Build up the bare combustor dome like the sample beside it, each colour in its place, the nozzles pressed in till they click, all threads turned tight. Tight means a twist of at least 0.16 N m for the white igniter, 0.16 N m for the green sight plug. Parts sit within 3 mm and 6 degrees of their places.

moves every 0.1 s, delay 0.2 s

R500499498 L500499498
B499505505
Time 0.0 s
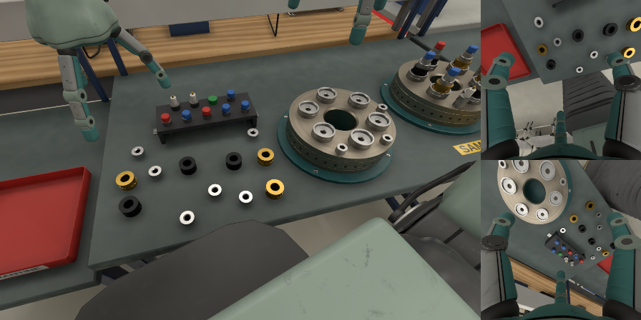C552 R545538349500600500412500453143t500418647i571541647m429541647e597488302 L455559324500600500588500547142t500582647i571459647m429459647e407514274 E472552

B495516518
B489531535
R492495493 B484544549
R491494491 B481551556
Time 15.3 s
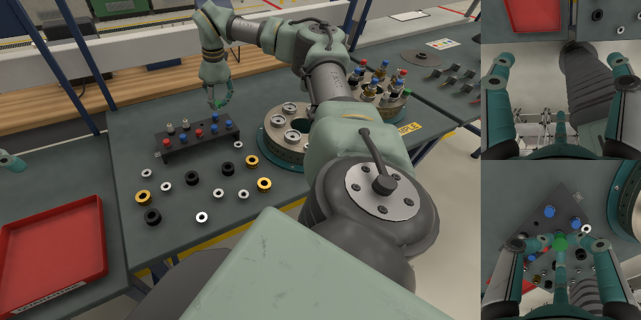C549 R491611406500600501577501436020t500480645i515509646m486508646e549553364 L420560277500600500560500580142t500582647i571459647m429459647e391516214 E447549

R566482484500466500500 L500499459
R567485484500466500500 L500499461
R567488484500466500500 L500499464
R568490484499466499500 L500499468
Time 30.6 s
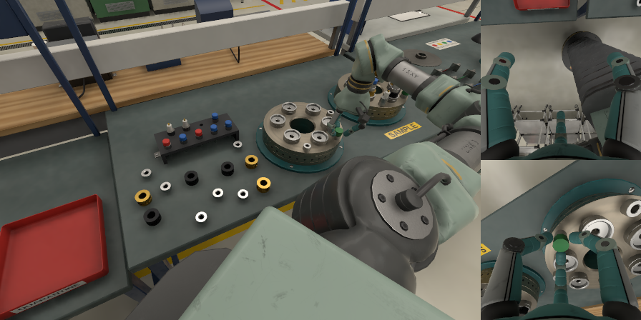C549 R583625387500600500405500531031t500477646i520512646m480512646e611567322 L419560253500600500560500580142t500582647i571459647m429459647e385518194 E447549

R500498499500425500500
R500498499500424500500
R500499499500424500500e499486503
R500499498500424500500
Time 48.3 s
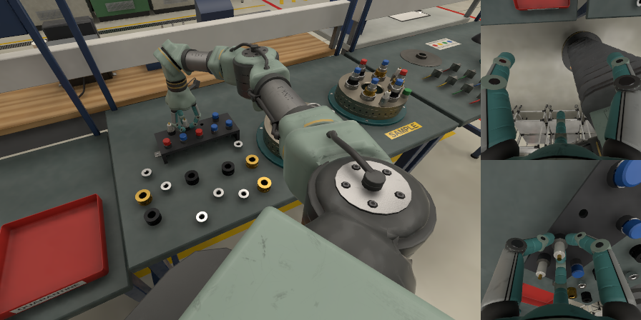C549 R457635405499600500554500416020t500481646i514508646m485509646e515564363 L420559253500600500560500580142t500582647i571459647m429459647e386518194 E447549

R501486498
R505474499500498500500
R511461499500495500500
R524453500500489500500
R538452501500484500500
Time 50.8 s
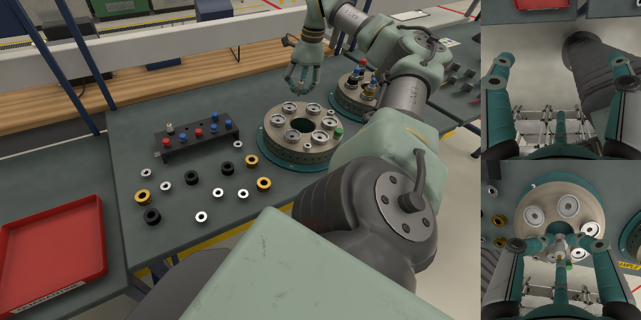C549 R558604414499600500597501524020t500481645i514508646m485509646e587556349 L419559253500600500560500580142t500582647i571459647m429459647e386518194 E447549

R560523503500478500500
R550528502501482500500m524484483
R535529501501487499500
R520525500
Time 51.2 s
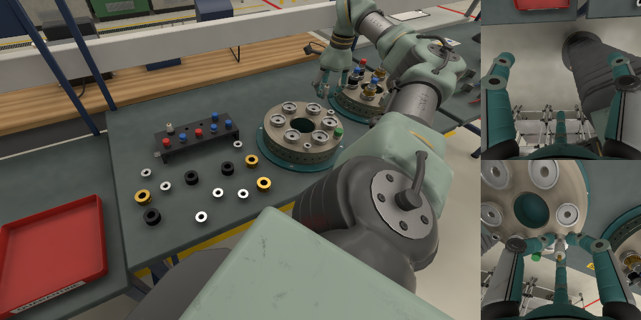C549 R579611416499600499588501548020t500481645i514508646m485509646e590557347 L419559253500600500560500580142t500582647i571459647m429459647e385518194 E447549

R509518499
hold
hold
hold
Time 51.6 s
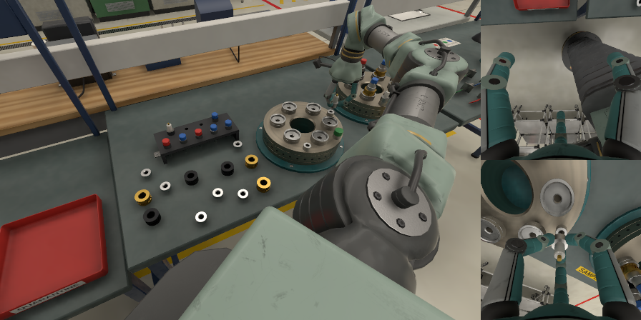C549 R586620417500600500583500556020t500481645i514508646m485509646e590558346 L419559253500600500560500580142t500582647i571459647m429459647e385518193 E447549

hold
R500498498
R500499499
R500500500
R500502500
R500504499
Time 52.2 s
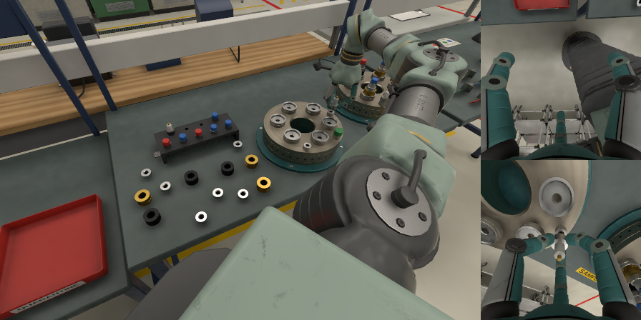C549 R586621417500600500583500556020t500481645i514508646m485509646e590558346 L419559253500600500560500580142t500582647i571459647m429459647e385518194 E447549

R500505499
R500505498i477486485
R500504498
R500504498500504500500
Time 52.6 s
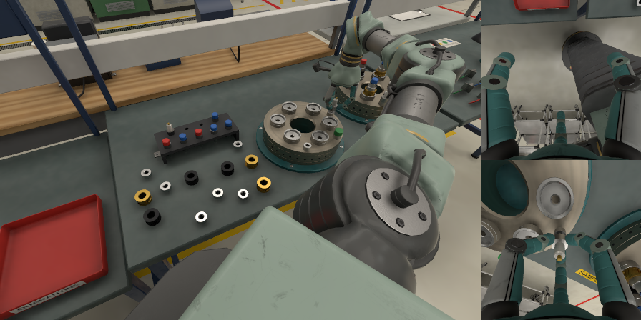C549 R586623418500600500583500556020t500481645i514508646m485509646e590558347 L419559253500600500560500580142t500582647i571459647m429459647e385518194 E447549

R500502498500524500500
R501501498500548500500
R501501498500566500500
R501501498500575500500e500504500 Le500499502
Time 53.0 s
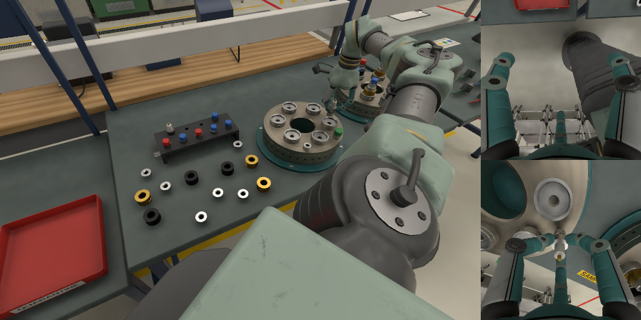C549 R586624418500600500590500544020t500481645i514508646m485509646e589558348 L419559253500600500560500580142t500582647i571459647m429459647e385518194 E447549

R501501497500578500500
R501501497501579500500
R501501497500580500500
R501501497500579500500
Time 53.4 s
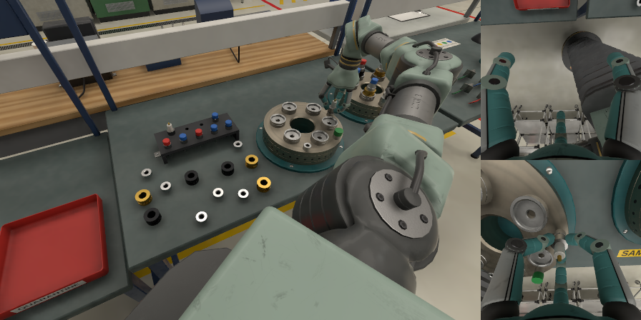C549 R586624418500600500594500465020t500481645i514508646m485509646e590559347 L419559253500600500560500580142t500582647i571459647m429459647e386518194 E447549

R500501497500579500500
R500501497500579500500e499504501
R500501498500579500500
R500501498500579500500
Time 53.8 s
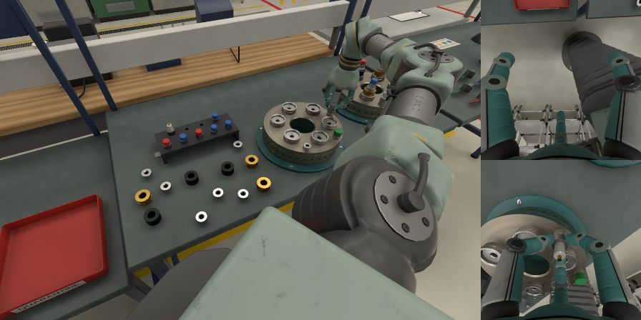C549 R586624417500600500533500406020t500481645i514508646m485509646e590560347 L419559253500600500560500580142t500582647i571459647m429459647e386518194 E447549

R500501498500579500500
R500501498500579500500
R500501498499579500500e497503501
R500501498499579500500
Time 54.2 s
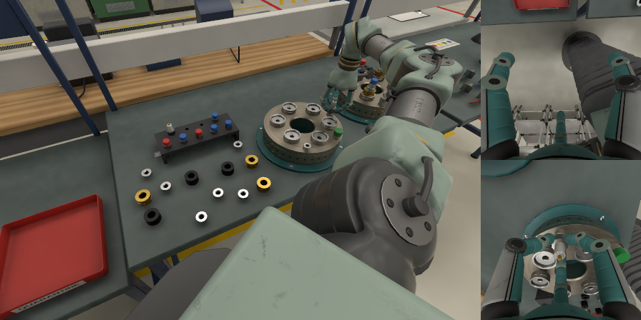C549 R586624417500600500448500415020t500481645i514508646m485509646e590560347 L419559253500600500560500580142t500582647i571459647m429459647e386518194 E447549

R500501498499579500500
R500500499500579500500
R500500499500579500500
R501501499500578500500
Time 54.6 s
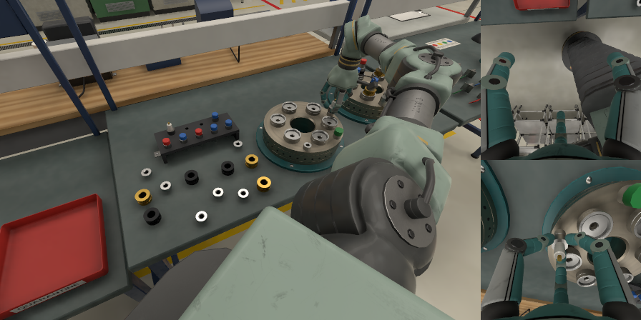C549 R585624417500600500401500486020t500481645i514508646m485509646e590560347 L419559253500600500560500580142t500582647i571459647m429459647e386517194 E447549

R501501499500578500500t500520489m523483483
R501501499500579500500
R501501499500579500500
R501500498500576500500
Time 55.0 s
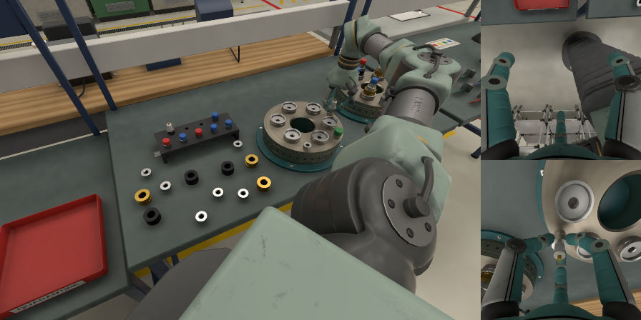C549 R585624418500600500426500567020t500481645i514508646m485509646e590560347 L419559253500600500560500580142t500582647i571459647m429459647e386517194 E447549

R501500498500560501500
R501500498500541501500
R501500498500522501500
R501500498500511500500
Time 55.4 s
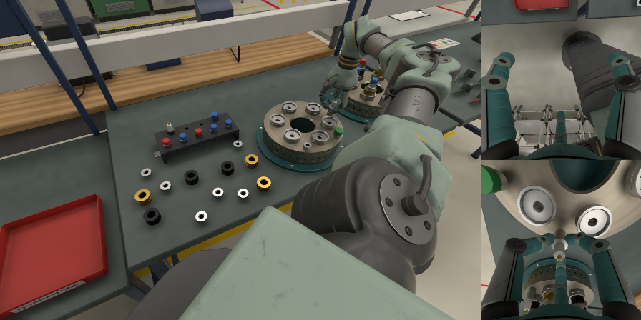C549 R585624418500600500494500600020t500481645i514508646m485509646e589560347 L419559253500600500560500580142t500582647i571459647m429459647e386518194 E447549

hold
hold
R500500498500500500500
hold
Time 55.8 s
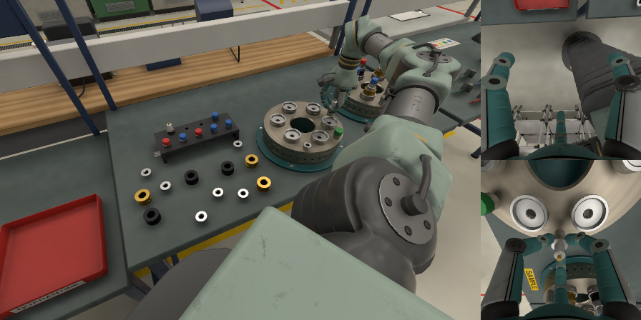C549 R586624418500600500508500600020t500481645i514508646m485509646e589560347 L419559253500600500560500580142t500582647i571459647m429459647e386518194 E447549

Rt500511495i488493494m513491493
R500498498t500501500i499500500m501500500
Rt500499500i501501500m499501500
Rt500498500i502501500m498501500
R501499498500487500500t500498499i502501499
R501499497500465500500
R501498496500443500500t500499500m499500500
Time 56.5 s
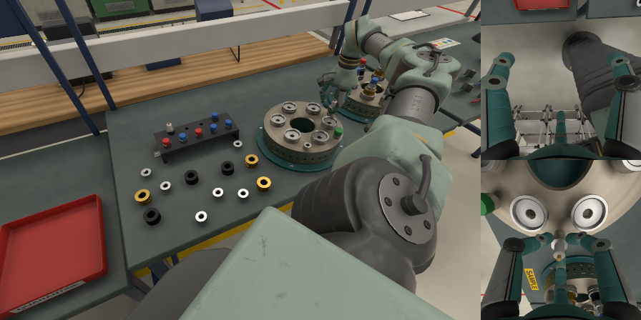C549 R586624418500600500505500600026t500477646i516509646m482510646e589559347 L419559253500600500560500580142t500582647i571459647m429459647e386517194 E447549

R501497496500431500500
R501498496500426500500t500501500
R501498497500425500500t500502500e498501502 Le499500502
R500498498500424500500
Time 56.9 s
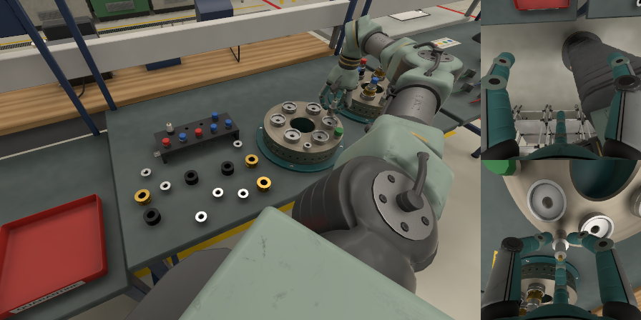C549 R586624417500600499441500581028t500477646i518510646m481510646e590559347 L419559253500600500560500580142t500582647i571459647m429459647e386518194 E447549

R500498499500424500500i499499500
R500498498500424500500
R500498498500424500500
R500498498500424500500
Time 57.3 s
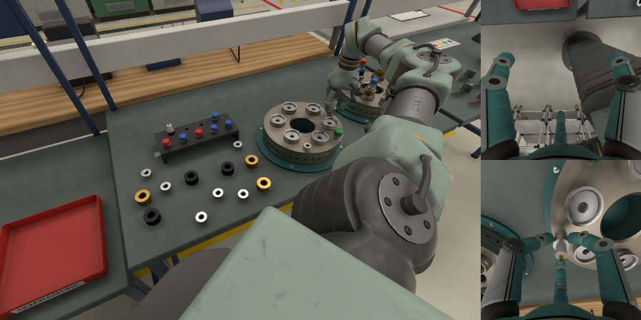C549 R586625417500600499400500508027t500478645i518510646m481510646e589559347 L419559253500600500560500580142t500582647i571459647m429459647e385518194 E447549

R500498498500424500500
R500498498500424500500
R500497498500424500500e498500501
R500498498500424500500
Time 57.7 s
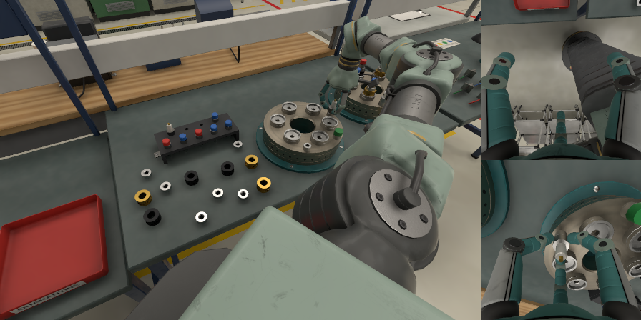C549 R586625417501600499429500430027t500478645i518510646m481510646e590558347 L419559253500600500560500580142t500582647i571459647m429459647e385518194 E447549

R500498498500424501500
R500498498500424501500
R500498498500424500500
R500498498501424500500
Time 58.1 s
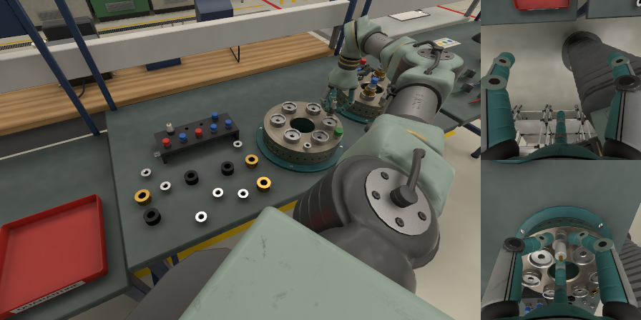C549 R586624417500600499506499400027t500478645i517510646m481510646e590558347 L419559253500600500560500580142t500582647i571459647m429459647e385518194 E447549

R500498498501424500500e499501500
R500498498500425500500
R500498498500425500500
R500498498500437500500
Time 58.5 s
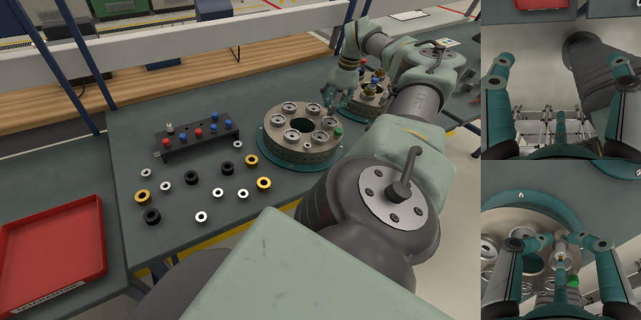C549 R586624417501600500579500439027t500478645i517510646m481510646e590558346 L419559253500600500560500580142t500582647i571459647m429459647e385518194 E447549

R500498498500459500500
hold
Ri500499500
hold
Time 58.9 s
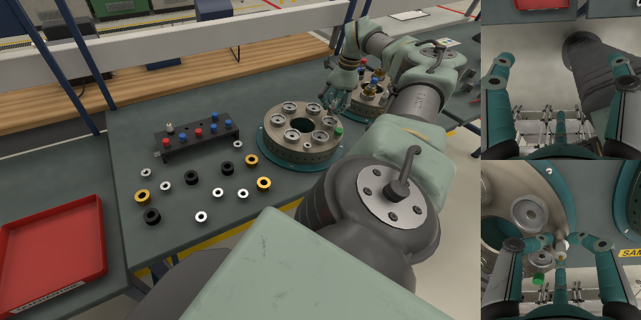C549 R586624417500600500600500490027t500478645i517510646m481510646e590557346 L419559253500600500560500580142t500582647i571459647m429459647e385518194 E447549

hold
R500497498500501500500t500502501i501500500m503499500
R500497498500503500500m504499500
Rt500503501
R500497498500504500500t500499500m504498500
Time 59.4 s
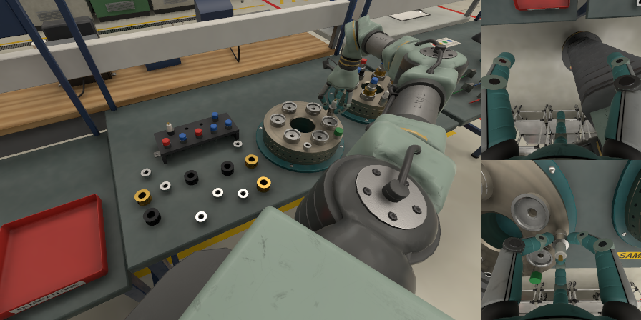C549 R586624417500600500600500491026t500479646i518510646m482510646e590557346 L419559253500600500560500580142t500582647i571459647m429459647e385518194 E447549

R500497498500507500500t500504498i495497498m505497498
R500498499500514500500t500509496i488493495m511493494
R500498499500533500500t500512495i486493493m512492492
R500498499501553500500t500513494i485492492m514491491
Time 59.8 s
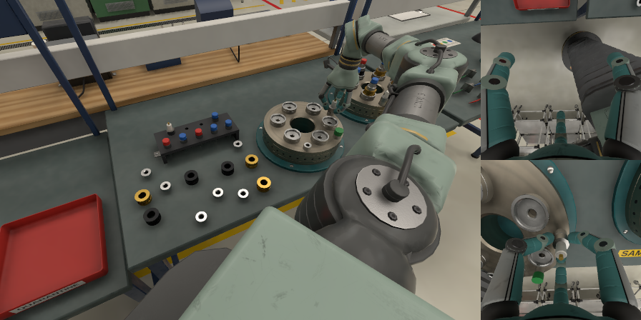C549 R586624417500600500599500485023t500480646i518510646m485509647e590557347 L419559253500600500560500580142t500582647i571459647m429459647e386518194 E447549

R500498499501568500500t500514493i483491491m517489490
R500497499501575500500t500515493i483489490m518489489
R500497498500577500500t500517492i481488488m520487487
R500497498500578500500t500519490i478486486m523486484
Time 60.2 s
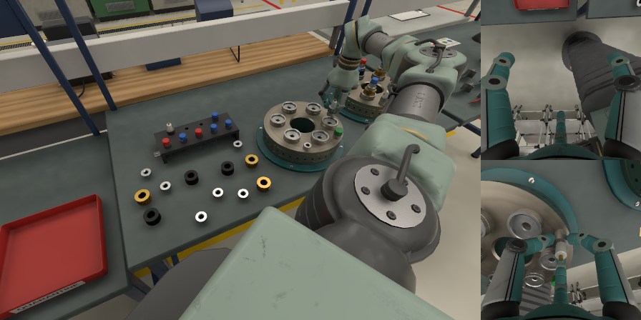C549 R586624417500600500575500434021t500481646i516510645m485509646e590557347 L419559253500600500560500580142t500582647i571459647m429459647e386518194 E447549

R501497498500578500500i477486485m524485484e496502503
R501497498500578500500t500519490
R501497498500578500500
R501497498500578500500
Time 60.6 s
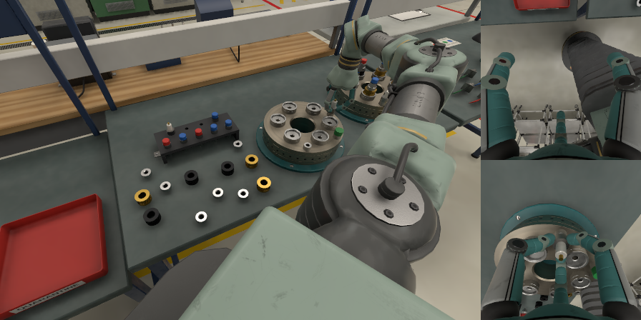C549 R586624417500600500497500400020t500482646i516509645m485509646e590557346 L419559253500600500560500580142t500582647i571459647m429459647e386518193 E447549

R501497498500578500500
R501497498500578500500
R501497498500578500500
R501497498500579500500e497503502 Le499500502
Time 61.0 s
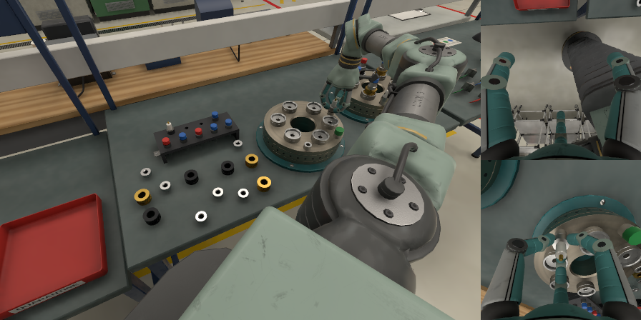C549 R586623417500600499421500438020t500482646i516510645m485509646e590557347 L419558253500600500560500580142t500582647i571459647m429459647e386517193 E447549

R501497497500579500500
R500497497500579500500i478485485
R500497497500580500500
R500497497500579500500
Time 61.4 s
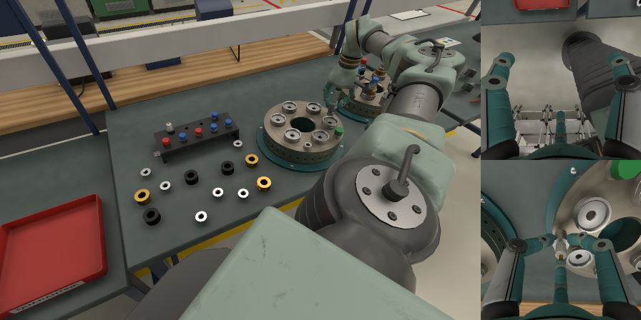C549 R586624417500600500402500521020t500482646i516510645m486509646e590558346 L419559253500600500560500580142t500582647i571459647m429459647e386518193 E447549

R500497497500579500500
R500497497500576500500
R500497497500564500500m522484483e497502502
R500497497500549500500
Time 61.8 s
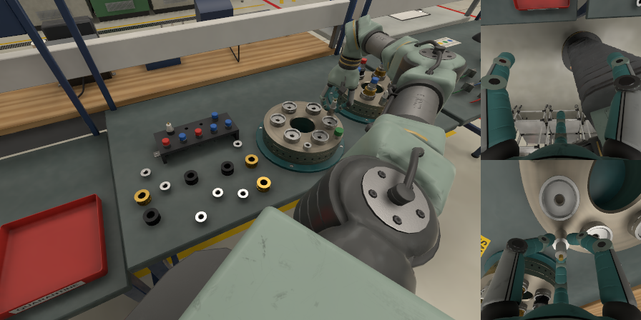C549 R586624417500600500455500589020t500482646i516509645m486509646e590558346 L419559253500600500560500580142t500582647i571459647m429459647e385518193 E447549

R500497497500530500500
hold
hold
hold
